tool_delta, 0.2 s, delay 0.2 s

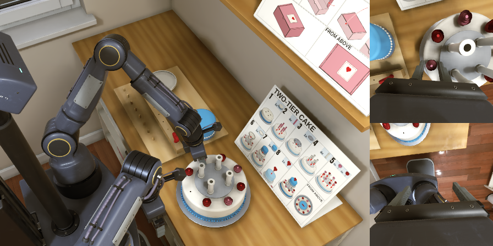R -100 906 415, 0 100 0, 47 0 -88, 110. L 49 1126 731, 23 97 3, 19 -1 -98, 35. Base. Camera 1238, -1 78 62, 100 1 0

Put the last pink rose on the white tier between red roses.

R500500500500500500500 L503498483501500500499 B500500500
